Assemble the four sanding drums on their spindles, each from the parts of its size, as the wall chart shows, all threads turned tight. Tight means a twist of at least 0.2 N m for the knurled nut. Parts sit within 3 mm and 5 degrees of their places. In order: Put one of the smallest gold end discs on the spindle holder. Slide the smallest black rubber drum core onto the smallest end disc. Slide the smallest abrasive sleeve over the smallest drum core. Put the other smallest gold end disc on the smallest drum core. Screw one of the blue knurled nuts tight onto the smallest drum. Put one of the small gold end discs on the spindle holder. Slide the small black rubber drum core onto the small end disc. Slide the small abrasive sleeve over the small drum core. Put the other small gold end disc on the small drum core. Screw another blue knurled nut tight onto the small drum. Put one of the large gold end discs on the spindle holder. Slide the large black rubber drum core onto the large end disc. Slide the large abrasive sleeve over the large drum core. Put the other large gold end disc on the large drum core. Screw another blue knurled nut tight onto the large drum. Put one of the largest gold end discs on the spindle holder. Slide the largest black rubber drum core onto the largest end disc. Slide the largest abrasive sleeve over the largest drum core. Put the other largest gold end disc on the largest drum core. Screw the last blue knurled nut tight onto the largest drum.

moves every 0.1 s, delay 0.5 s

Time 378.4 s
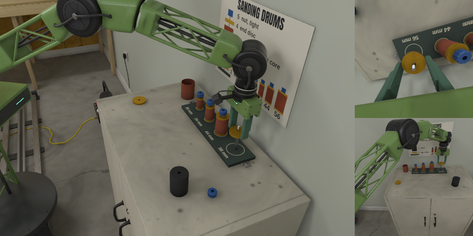C536 R548648431500600500459500591055e439557456

R500501500
R500500500
hold
hold
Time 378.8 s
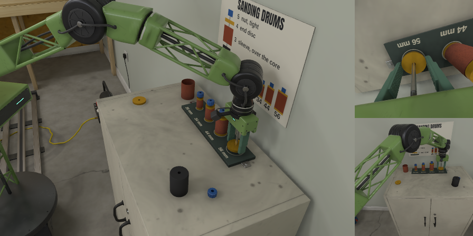C536 R549659431500600500459500591055e441561455

hold
R499491499
R497480497
R489470491
R481468483
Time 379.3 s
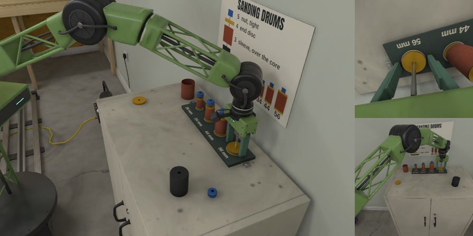C536 R548660431500600500459500591065e441561455

R472472475
R468480471
R466485470
R464489468
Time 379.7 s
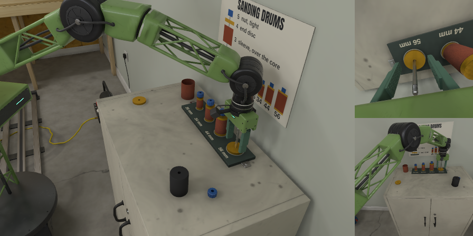C536 R546652429500600500459500591065e438556455

R463491468
R463493468
R464494468
R464495468
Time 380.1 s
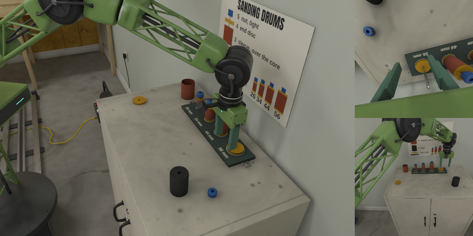C536 R533642417500600500459500591065e428542448

R467496470
R471499474
R479505481
R487508489
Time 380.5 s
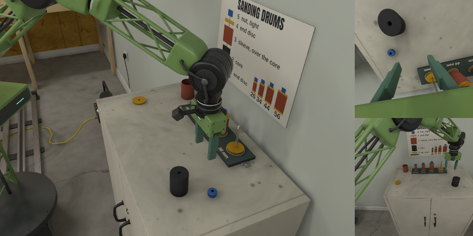C536 R517639402500600500459500591065e417532440

R495507496
R499504499
hold
hold
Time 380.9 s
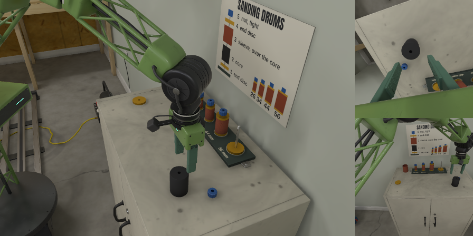C536 R505639390501600500459500591065e410526434

hold
hold
hold
R500506501
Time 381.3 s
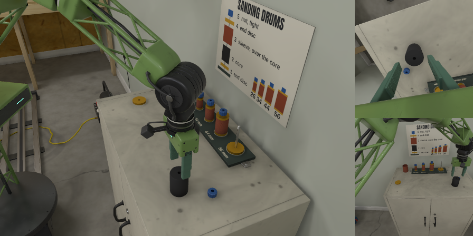C536 R503641389500600500459500591065e409527433

R499513501
R499520501
R500521500
R501518500
R500513500
R500508500
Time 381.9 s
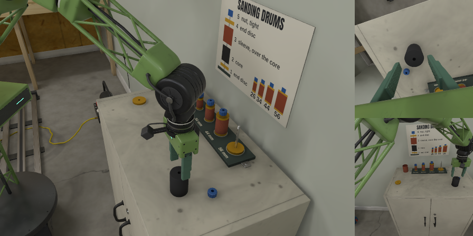C536 R503644389500600500459500591065e410528433

R500504500
hold
R500500500500499500478
hold
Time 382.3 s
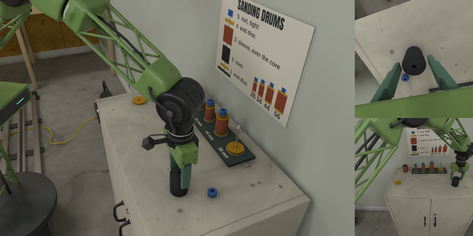C536 R503651389500600500459500591065e412531432

hold
hold
hold
hold
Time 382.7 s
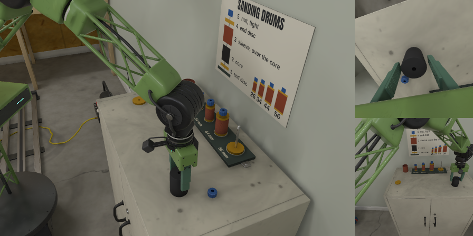C536 R503653389500600500458500591065e413531432

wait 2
R503491503
R508482507
R518475516
R527473523
R532474528
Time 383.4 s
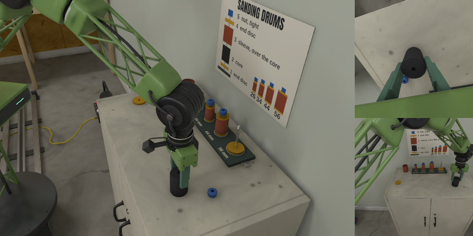C536 R503653389500600500458500591050e413531432

R533475529
R534476530
R534475530
R534476530
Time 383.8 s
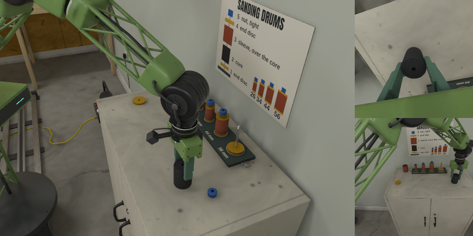C536 R509644395500600500458500591050e414530437

R535478530
R535479531
R534481530
R532487527
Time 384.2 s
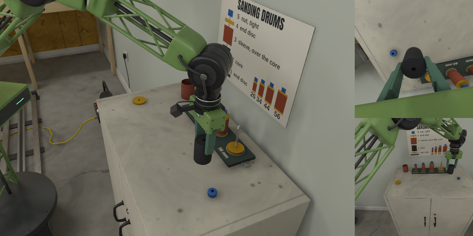C536 R523633408500600500458500591050e421534445

R527494523
R517504515
R508511507
R503509502
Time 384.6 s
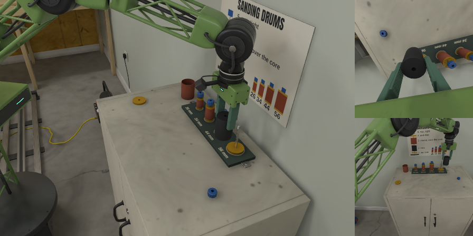C536 R539623422500600500458500591050e430543453

R501504501
hold
hold
hold
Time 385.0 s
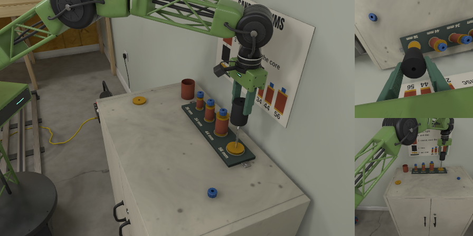C536 R548622431500600500458500591050e436552456

hold
hold
R500500500
R500502500
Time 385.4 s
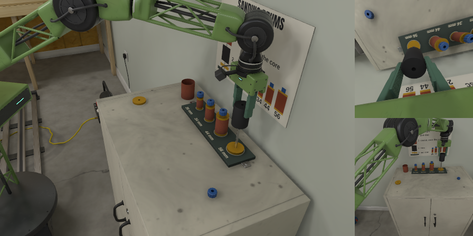C536 R549624431500600500458500591050e436552457

R500504500
R500504500
R500504500
R500505500
R500504500
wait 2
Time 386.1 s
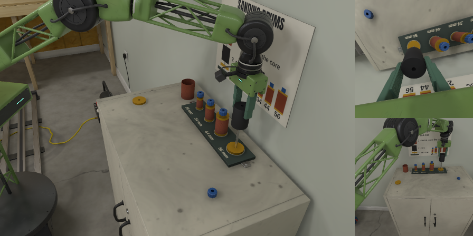C536 R549626431500600500458500591050e436553456

R500510500
R500523500
R501534500
R500537500
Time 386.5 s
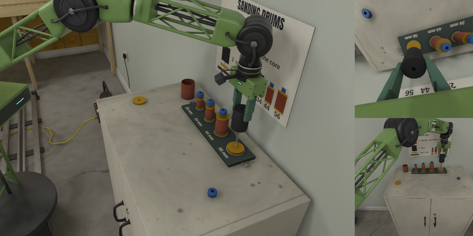C536 R549628431500600500458500591050e437553456

R500532500
R499523500
R500512500
R500505500500500500512
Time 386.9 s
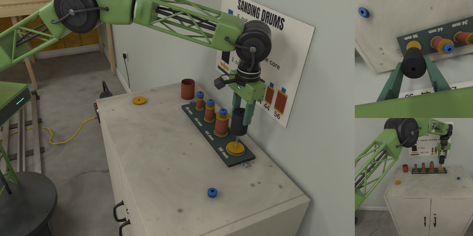C536 R549635431500600500458500591050e438555456

hold
hold
R500501500
hold
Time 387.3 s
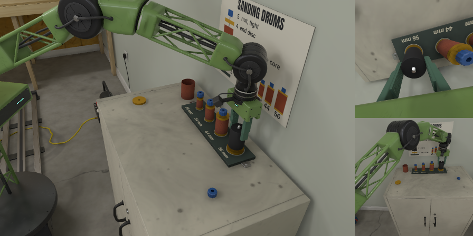C536 R549647431500600500458500591049e439558456

hold
hold
R500489500
R500478501
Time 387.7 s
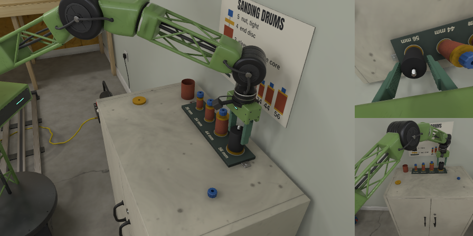C536 R549648431500600500458500591062e439558456

R497470506
R494469514500500500509
R488473527
R483482539
R481491545
